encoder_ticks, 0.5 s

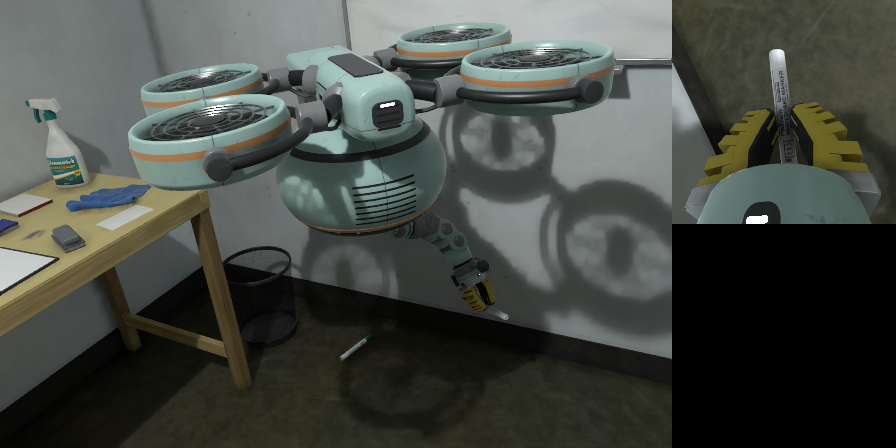R joints 89 5 -3 15 -42 -21 83, 154 -339 333, -51 -24 -82, -41 91 -1, 13. Torso joints 285. Camera -1059 260 1273, 88 -16 -44, -24 -96 -13
3061,2100,2015,2215,1572,1806,2998,13,285

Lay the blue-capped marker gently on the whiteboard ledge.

3059,2103,2016,2209,1568,1810,3011,11,339
